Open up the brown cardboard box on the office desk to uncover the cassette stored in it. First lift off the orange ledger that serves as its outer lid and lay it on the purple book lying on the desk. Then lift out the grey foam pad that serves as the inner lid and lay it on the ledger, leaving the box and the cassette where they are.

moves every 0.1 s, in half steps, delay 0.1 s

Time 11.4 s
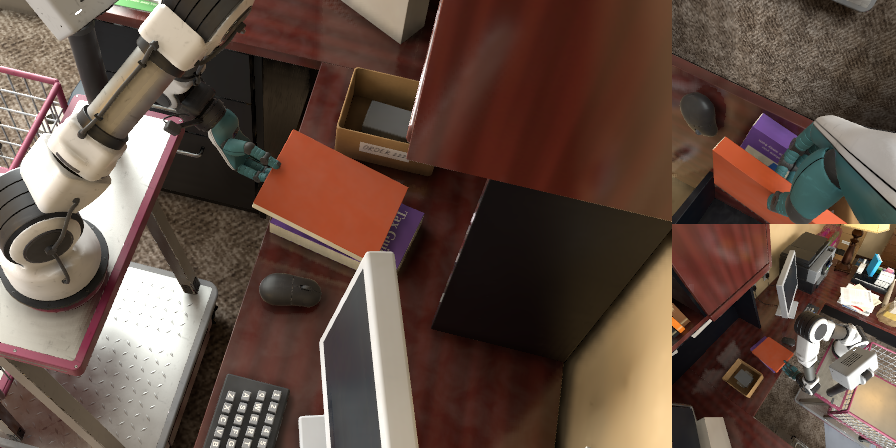C559 R488823468590493456506600497015t517531624i522560624m505560625r488559621e466712464

R498532501505498512500
R498524501507500515500
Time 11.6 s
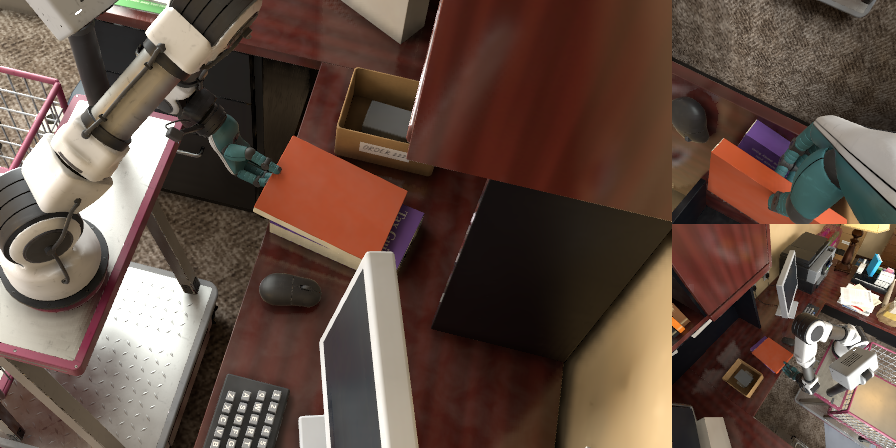C559 R488827468590497458503600499014t515531624i522560624m505561625r488560621e469715464

R500520503508500516500
R500518503508498516500
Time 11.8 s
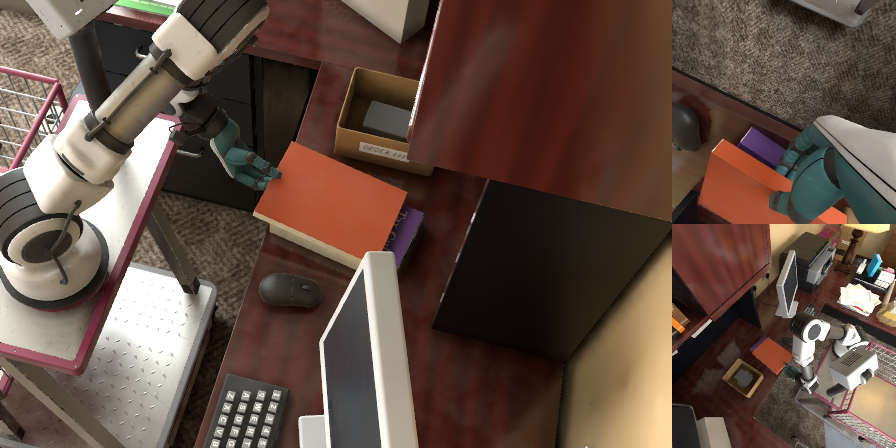C559 R488831468590505457495600502014t515533623i522562625m505562626r488562622e471716461

R500516503509498514500t502531485i498484493m500486494r501492497
R498512501507500515500t501523491i498487495m500489496r500493498
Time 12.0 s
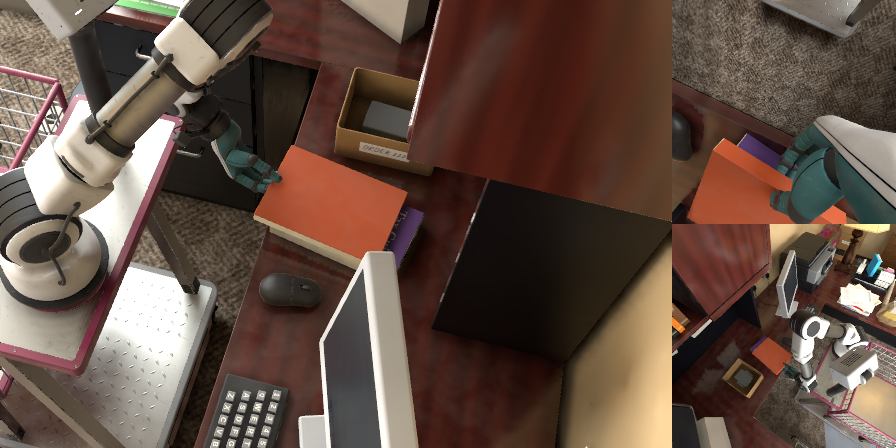C559 R488833468590510458491599504014t515534623i522563625m504563626r488563622e472715459

R500506500510500521500t500507498i500495499m500496499r500497499
R501498502512500524500t501498501i501500500m501500500r500500499
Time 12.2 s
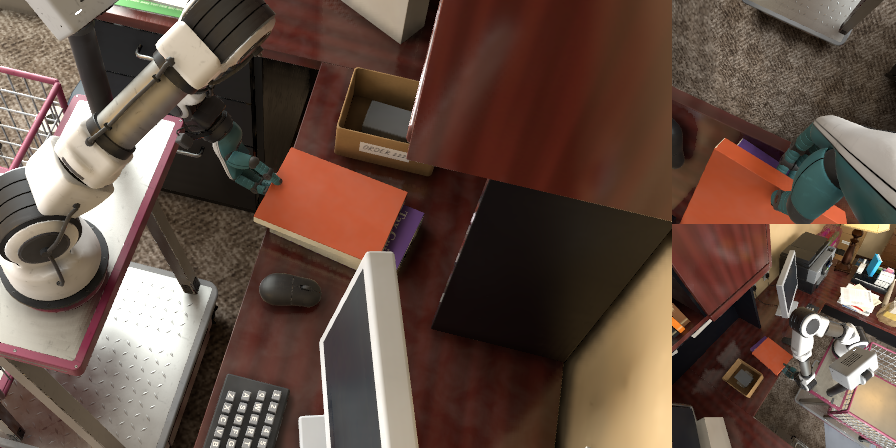C559 R488835468589516458486599506014t515535623i521564625m504564627r487564623e473715457

R501496502513500525500t501495501i501501500m501502499r501502499
R500496503513500525500t500494500i501503499m500504498r501503499
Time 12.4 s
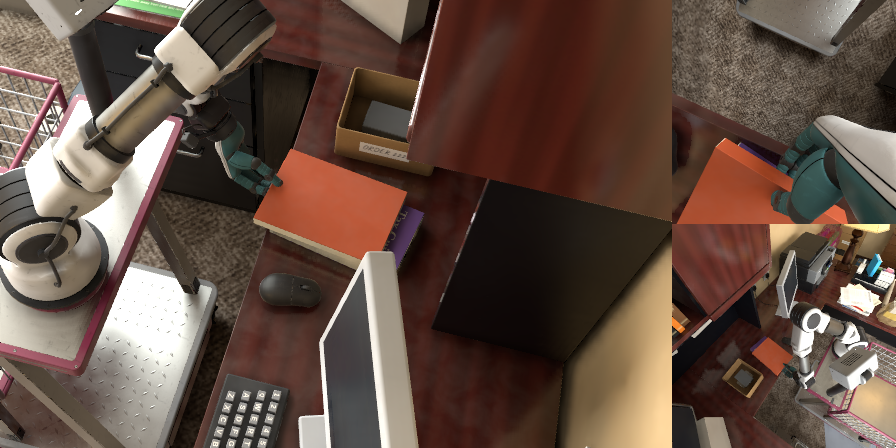C559 R488835468588525459477597510016t515534623i522565626m504565627r487565623e473712452

R500496503t500489500i500509499m500508498r500506499
R500498503504500505500t500490501i499509500m499506499r500506499
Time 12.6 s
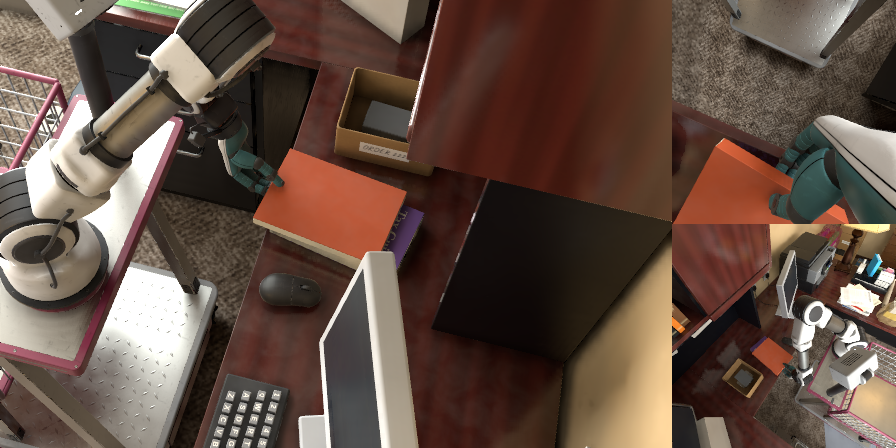C559 R488835468585535460468594515021t515530623i522566625m505566626r488567622e473709445

Rt500494501i499505501
Rt500499501i499499501r500501500
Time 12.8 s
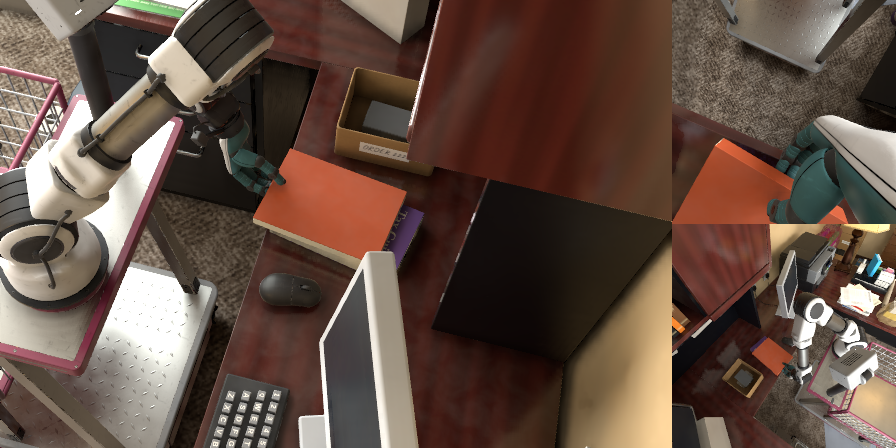C559 R488835468584537461466593516034t515523624i522573625m504572625r488571622e473708444

R496498501i500497500m500499500
R481498508498500501500
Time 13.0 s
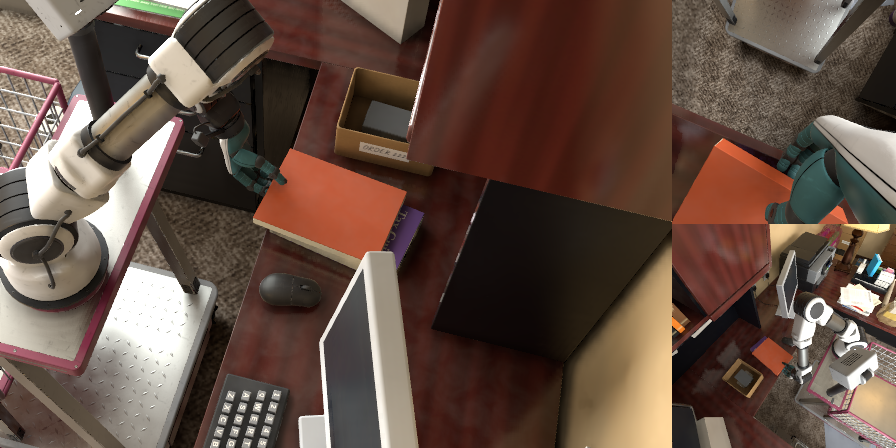C559 R488835468584537461466593516036t515522624i521573626m504572625r488573621e473708444

R464494517500500503500
R458478522505502503500
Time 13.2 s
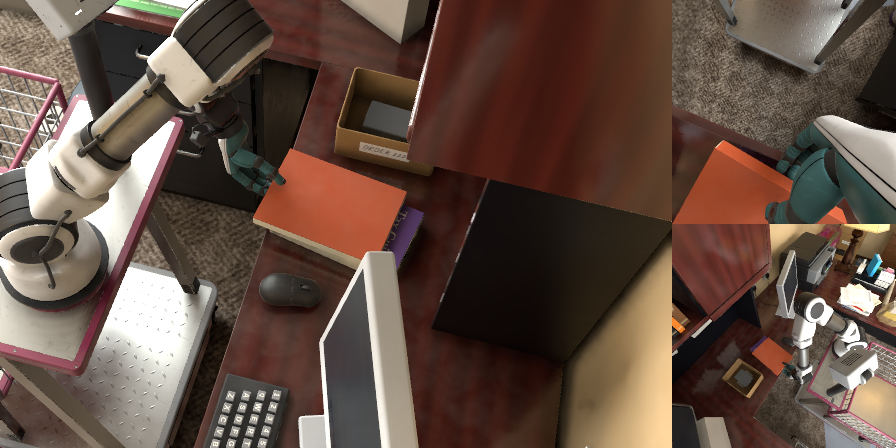C559 R487835468584538461466593516035t515522625i521572625m504571625r488572622e472708444

R463456521513504503500t500494500i500506500m500506500r500505500
R485432520523508502500t500482500i500518500m500518500r500517500
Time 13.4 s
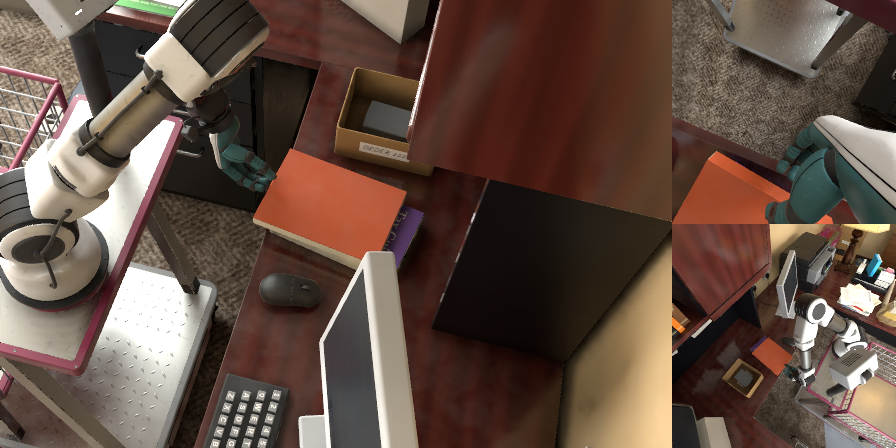C559 R482833471583539461465592518034t515522625i521571625m504571625r488572622e470706445

R511416519530512501500t500474500i500525500m500526500r500520501e438424416
R534418521534514500500r500518500
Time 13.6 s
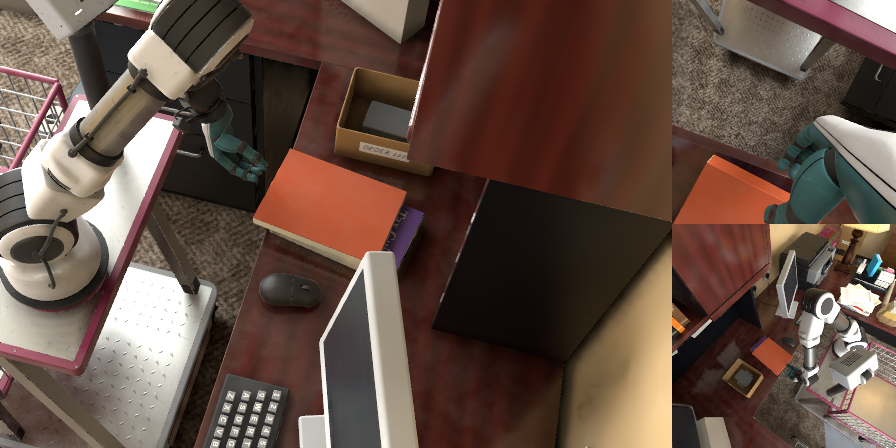C559 R480824473581544462465589529057t515511625i521583626m504583626r488583622e461695436

R546434527534516500500r500512499
R551452533533518501500
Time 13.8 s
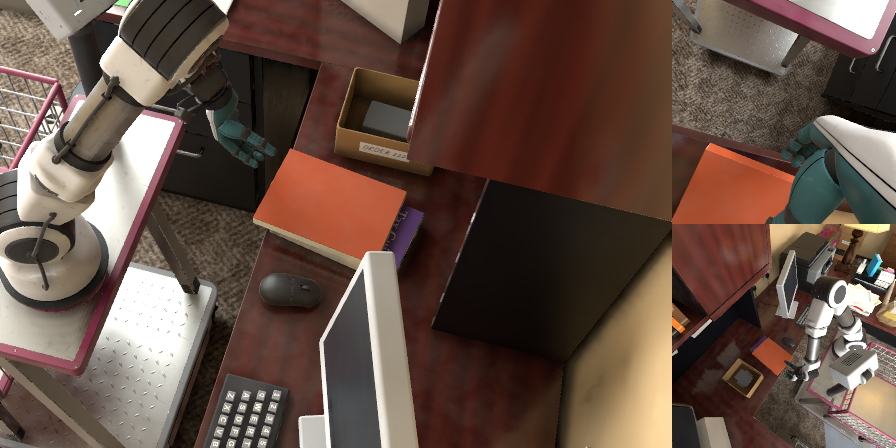C559 R483818475580548464466586538082t515499625i522595626m504595626r488592622e458692431

R552468534531518500500
R556482536531520500500r500501500
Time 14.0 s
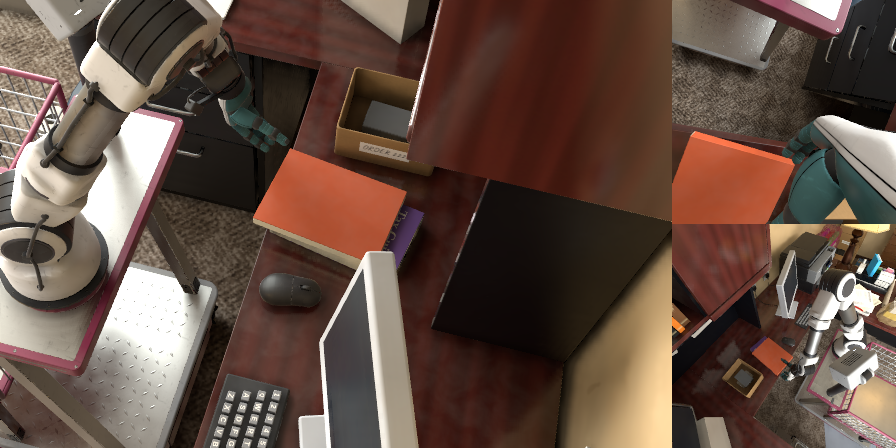C559 R488813478577553465468580551087t515495625i521597625m504598625r488598621e454689426

R555490535528520500500i500501500
R556498536528522500500
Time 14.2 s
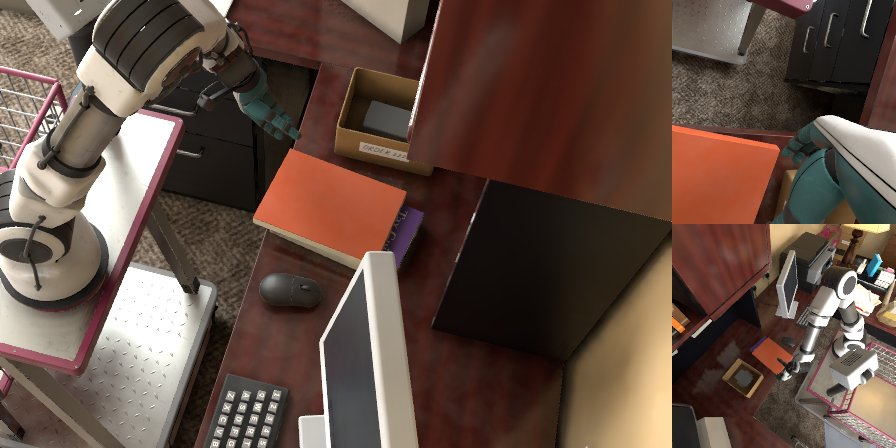C559 R496811482574558465474572564088t515495625i521597625m504598625r488599621e455689423

R554500536528522500500
R556502536530522498500
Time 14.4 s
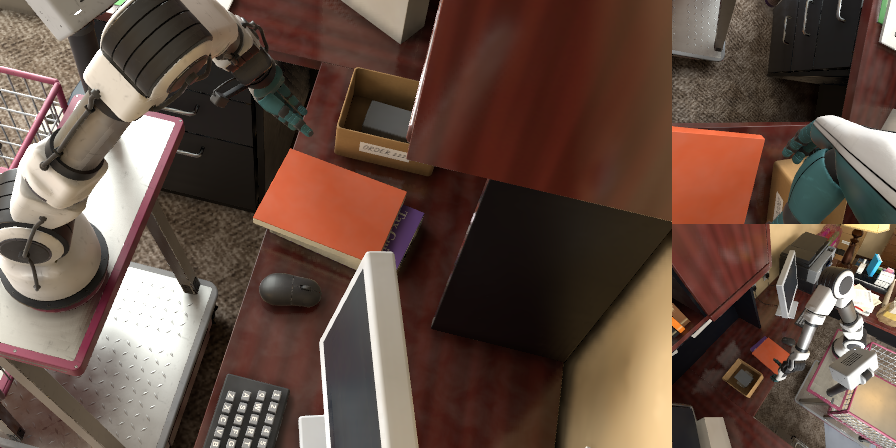C559 R500811485571561465478567571088t515495625i522598625m504598625r488599621e457690423

R556500536530522498500
R555502535528522500500e538526486
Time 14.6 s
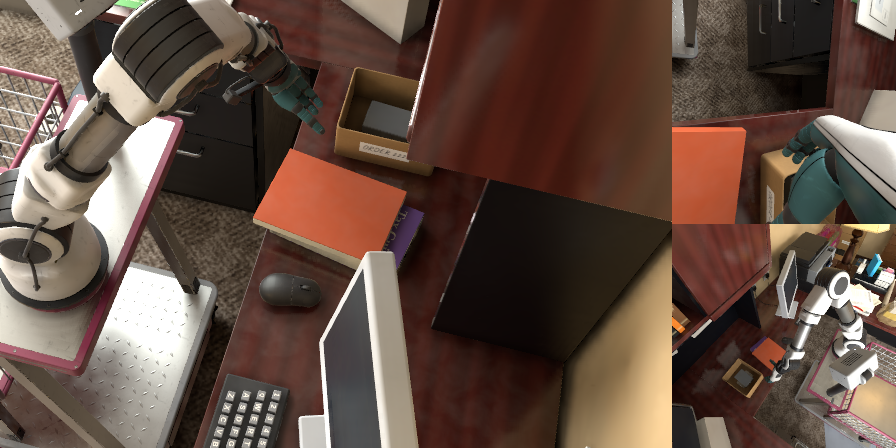C559 R506811489569564466484558580088t515495625i522598625m504598625r488599621e460692423

R555502535528522500500
R555502535528522500500
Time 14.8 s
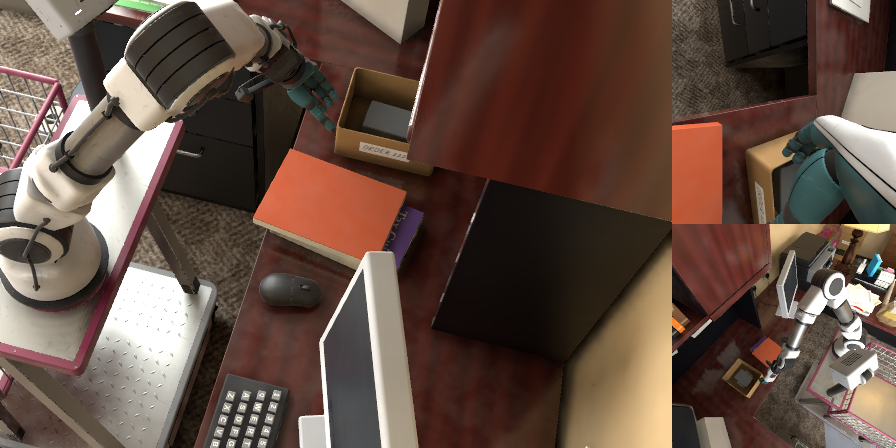C559 R514812494565569468493547588088t515495625i522598625m504598625r488599621e466696421

R555502535528522500500
R555502535530522498500
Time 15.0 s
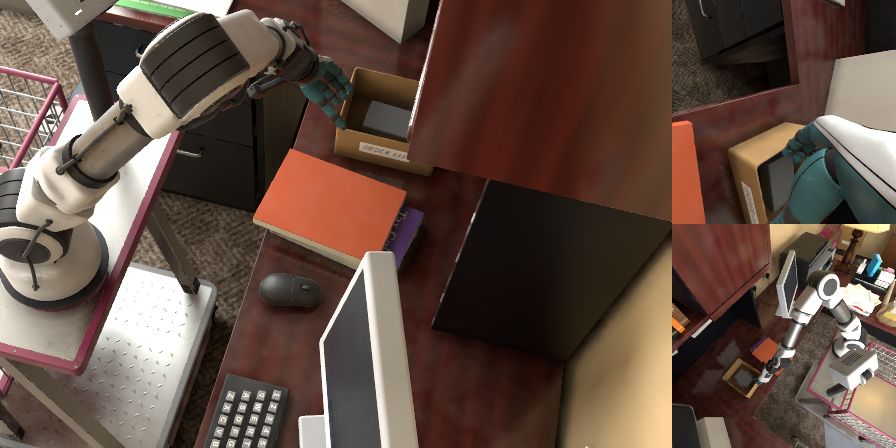C559 R518812496563572469499540592088t515495625i522598625m504598625r488599621e468698421

R555500535530522498500
R555500535528522500500
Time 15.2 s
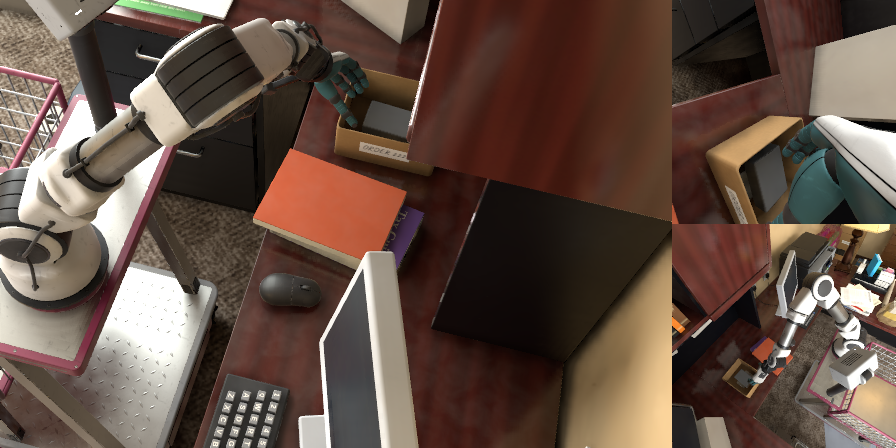C559 R524812500560575472507529595088t515495625i522598625m504598625r488599621e472702420

R554502536528522500500
R548502533526520499500
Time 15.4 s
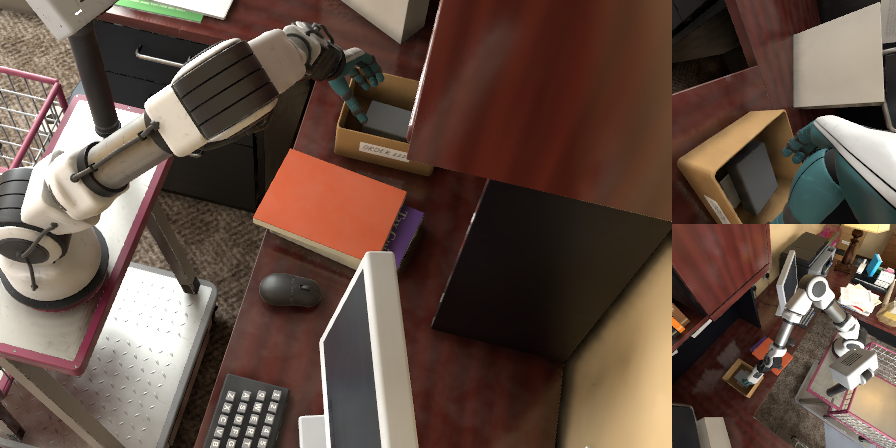C559 R530813504558578475516519597088t515495625i522598625m504598625r488599621e476706419

R544502528523518499500
R534500521519512497500
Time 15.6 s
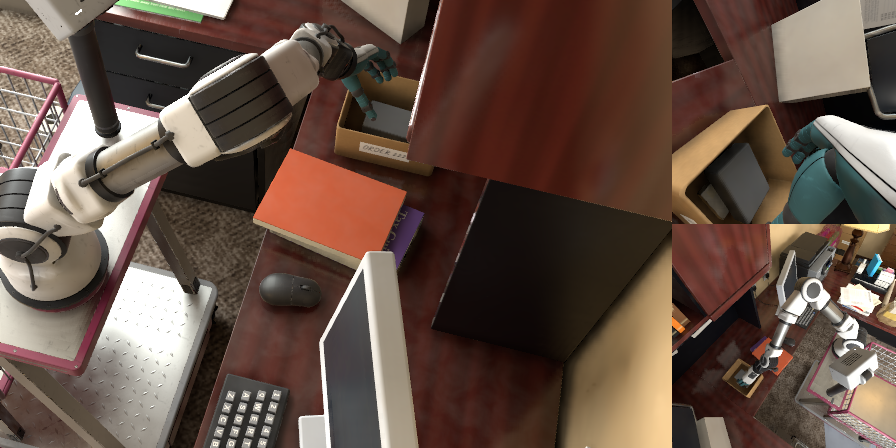C559 R536813507556580479523510597088t515495625i522598625m504598625r488599621e481711418

R522500513512508498500
R509500508507504499500
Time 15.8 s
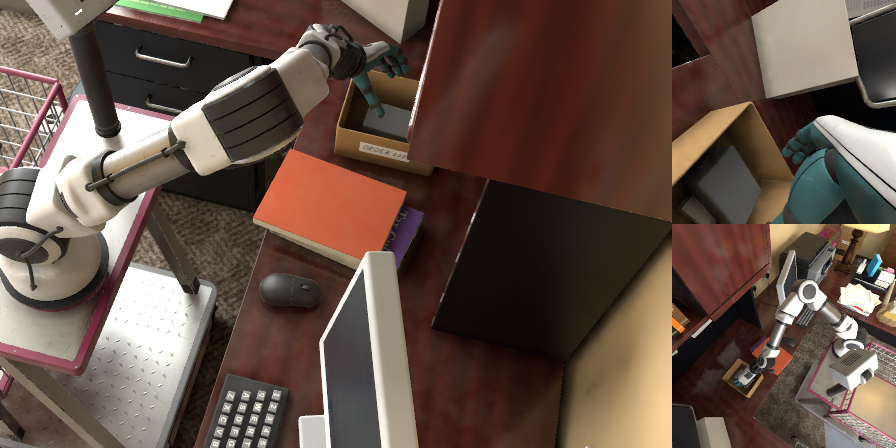C559 R540813509555582481528503596088t515495625i522598625m504598625r488599621e484715417

hold
hold
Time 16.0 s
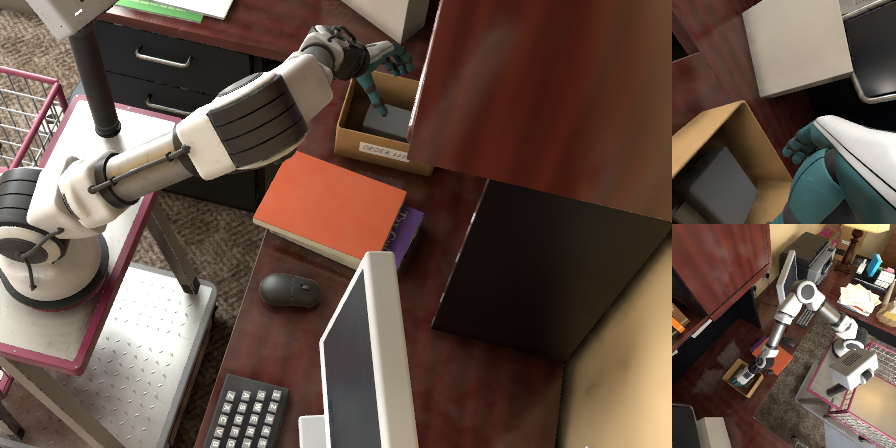C559 R541813510554582483530500595088t515495625i522598625m504598625r488599621e485716416

hold
R504520502
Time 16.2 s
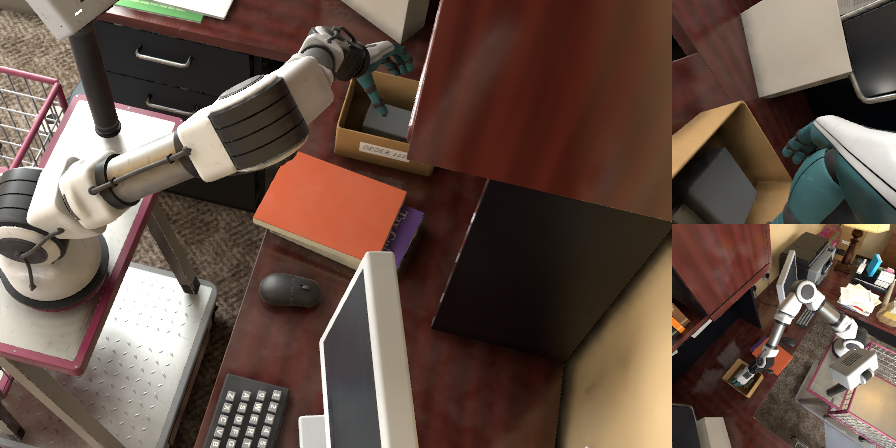C559 R541813510555582483530500595088t515495625i522598625m504598625r488599621e485716416

R510542499
R512560498
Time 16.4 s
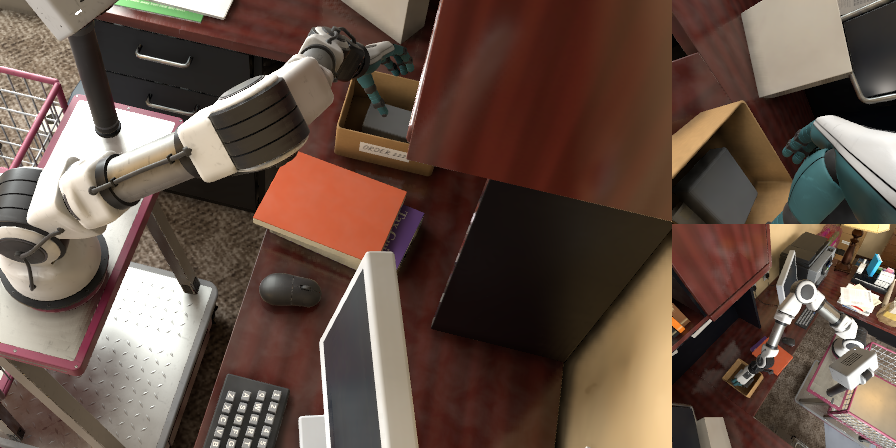C559 R541815510555582483530500595088t515495625i522598625m504598625r488599621e486718416

R510566499
R507570499
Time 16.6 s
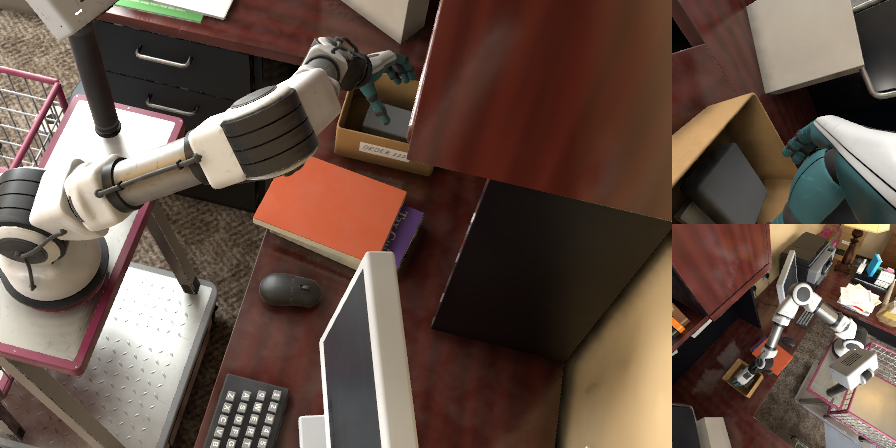C559 R543821510554582483530500595088t515495625i522598625m504598625r488599621e490723416

R504566499t500505500i499494500m500494500r500494500
R503556500t500511500i499488500m500488500r500488500
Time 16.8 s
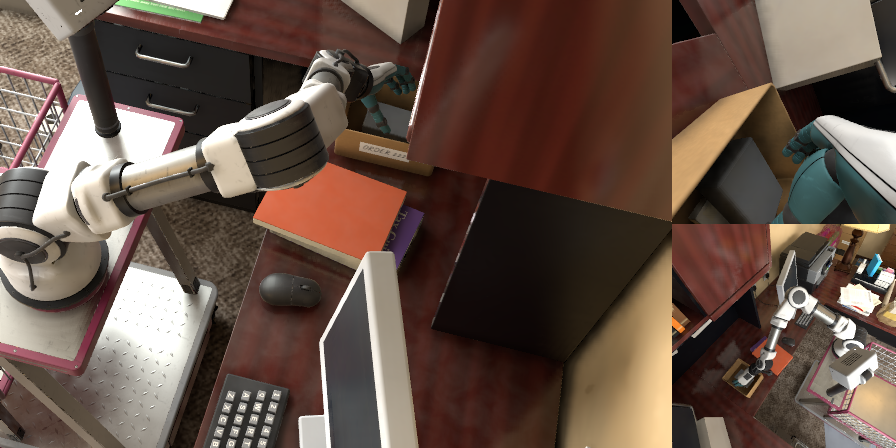C559 R544829510554582483530500595088t515495625i522598625m504598625r488599621e493729416

R501542502t500511500i500489500m500488500r500488500
R500522503t500510500i500489500m500488500r500488500
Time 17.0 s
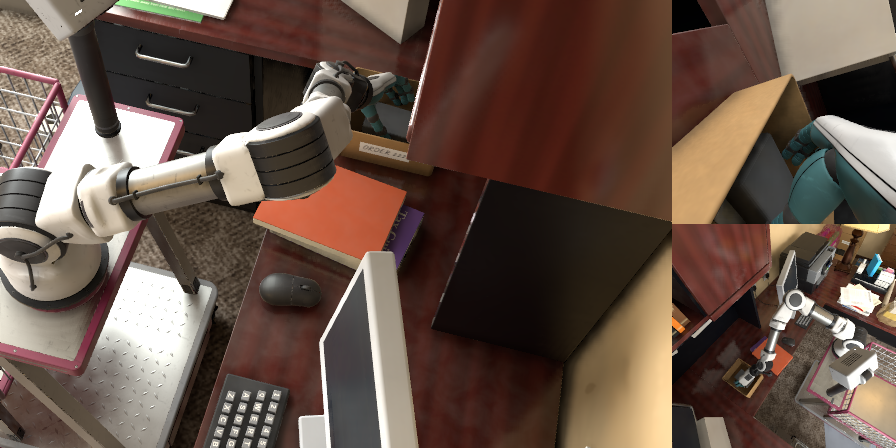C559 R545835509554582483530500595077t515500625i521592626m504592625r488593621e496735416

R498508501t500510500i500489500m500489500r500489500
R498504501t500510500i500495500m500495500r500495500
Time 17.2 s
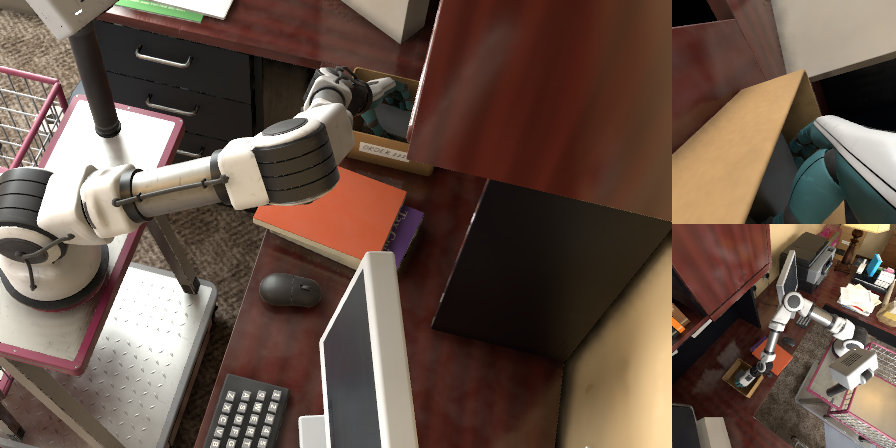C559 R545838509555582483530500595063t515506625i521585626m504584625r488584621e497737416

Ri500495500m500495500r500496500
Rt501499500i500499500m500499500r500496500
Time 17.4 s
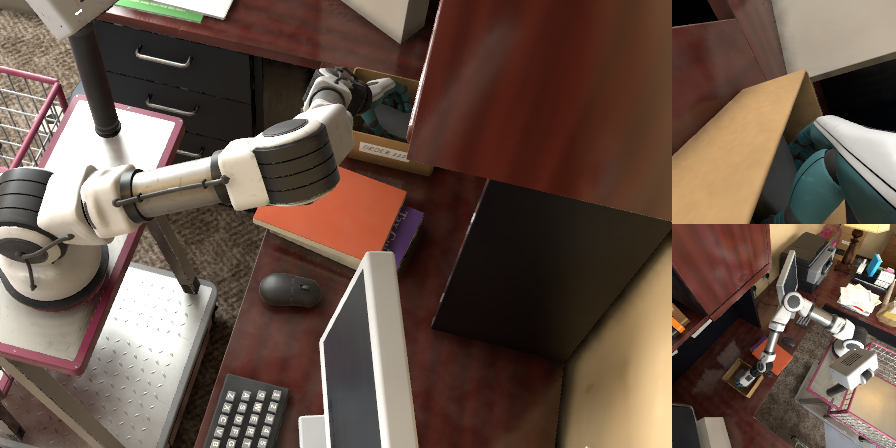C559 R545838509555582483530500595058t514509625i521582626m504581626r488580621e497738416

Rt501504500i500496500m500497500
Rt501511499i500492499m500495499
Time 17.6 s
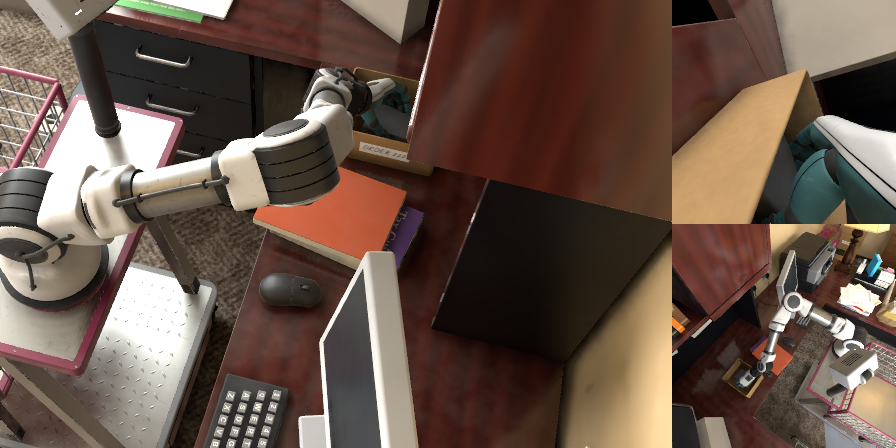C559 R545838509555582483530500595058t514509625i521582626m504581626r488579622e497738416

Rt501516499i500490499m500494499r500498500
Rt501515499i500491499m501494499r500497500
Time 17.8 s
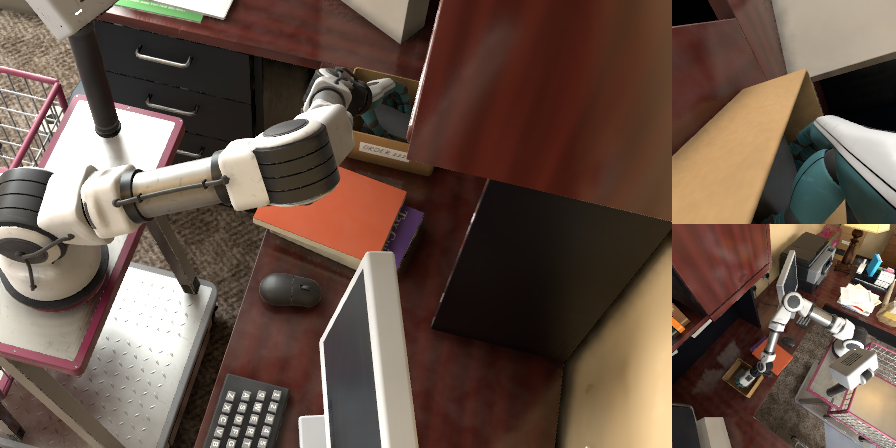C559 R545838509555582483530500595057t514509625i521581625m504581626r488577622e497738416

Rt501514499i500491499m501493499r500495500
Rt501514498i500491499m500493499r500495500
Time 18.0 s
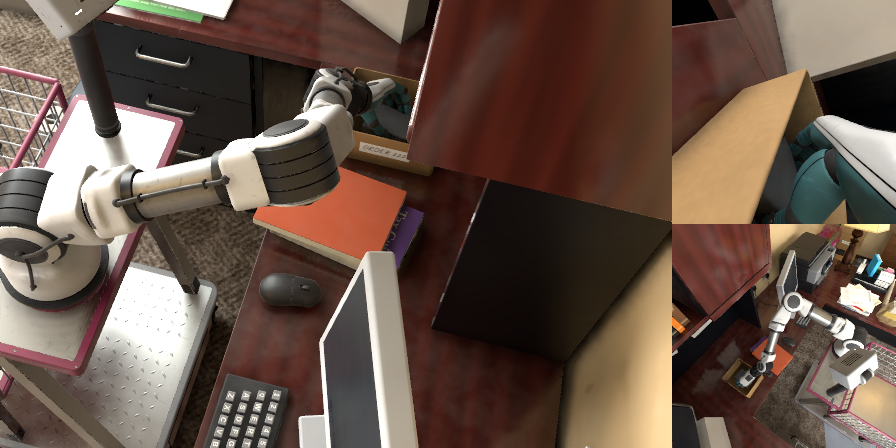C559 R545838509555582483530500595050t514513624i521578625m504579625r488576622e497738416

R498492501i500491499m500493499r500495500
R498474501499500498500t501511499r500496500
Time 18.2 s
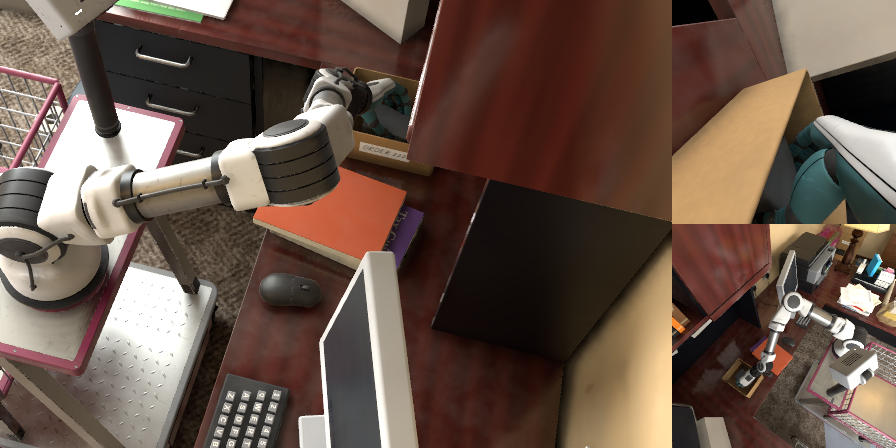C559 R545838509555582483530500595045t514516624i521576625m504576625r487573622e497737416

R498452501497500497500t501507500i500494500m500495500r500496500
R500424503499500496500t501505500i500495500m500496500
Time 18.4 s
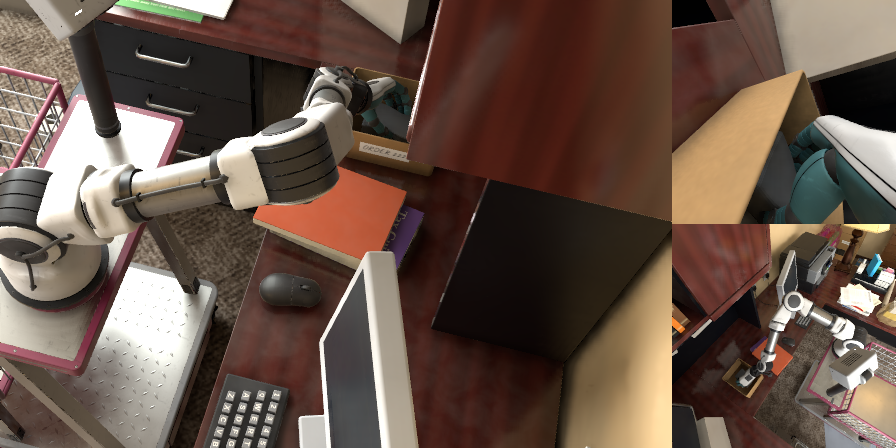C559 R545836509555582483530500595044t515516624i521575625m504575625r487571622e497736416

R497408500499502496500t500505500i500496500m500497500r500497500
R491400492498506494500t500505500
